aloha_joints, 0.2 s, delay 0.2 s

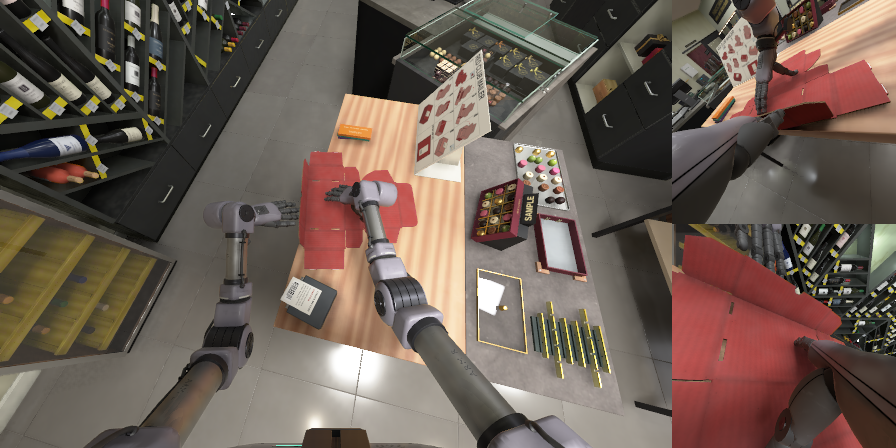R joints 37 -14 50 16 -64 -55, 625 -49 873, 1 -3 -100, 55 84 -2, 96, tips 18 -39 106, 30 143 97, 5 155 100, -20 144 98, -45 123 84. L joints 18 4 92 32 -87 -52, 532 215 918, 1 4 -100, -55 83 2, 24, tips 55 -104 74, 29 -136 106, 5 -151 105, -20 -144 97, -44 -119 89. Torso joints 563. Base. Head 0 66. Camera 220 0 1653, 41 0 -91, 0 -100 0
[0.308, 0.070, 1.609, 0.562, -1.525, -0.914, 0.25, 0.055, -0.104, 0.074, 0.029, -0.136, 0.106, 0.005, -0.151, 0.105, -0.020, -0.144, 0.097, -0.044, -0.119, 0.089, 0.651, -0.248, 0.874, 0.285, -1.126, -0.960, 1.00, 0.018, -0.039, 0.106, 0.030, 0.143, 0.097, 0.005, 0.155, 0.100, -0.020, 0.144, 0.098, -0.045, 0.123, 0.084, 0.563, 0.000, 0.000, 0.000, 0.001, 1.153]

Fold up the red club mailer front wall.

[0.462, -0.153, 1.494, 0.141, -1.760, -0.917, 0.33, 0.054, -0.104, 0.074, 0.031, -0.148, 0.089, 0.005, -0.155, 0.100, -0.020, -0.145, 0.097, -0.044, -0.121, 0.086, 0.648, -0.245, 0.834, 0.296, -1.102, -0.971, 1.00, 0.015, -0.037, 0.107, 0.030, 0.143, 0.097, 0.005, 0.143, 0.112, -0.020, 0.144, 0.098, -0.044, 0.124, 0.084, 0.562, 0.000, 0.000, 0.000, -0.001, 1.153]
